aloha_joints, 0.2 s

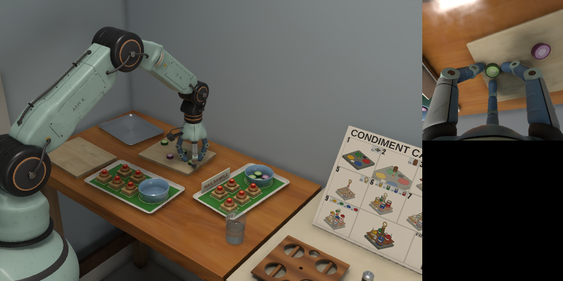R joints 4 43 79 1 49 -49, 567 -46 829, 0 0 -100, 71 70 0, 36, tips 0 -26 146, 23 13 147, -23 13 147. Torso joints 236. Base. Camera -535 -900 1663, 72 51 -48, 59 -81 3
[0.077, 0.742, 1.384, 0.015, 0.849, -0.860, 0.25, 0.000, -0.026, 0.146, 0.023, 0.013, 0.147, -0.023, 0.013, 0.147, 0.236, 0.000, 0.000, 0.000]

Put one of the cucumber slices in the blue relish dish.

[0.077, 0.743, 1.384, 0.014, 0.849, -0.859, 0.18, 0.000, -0.021, 0.146, 0.018, 0.010, 0.147, -0.018, 0.011, 0.147, 0.236, 0.000, 0.000, 0.000]
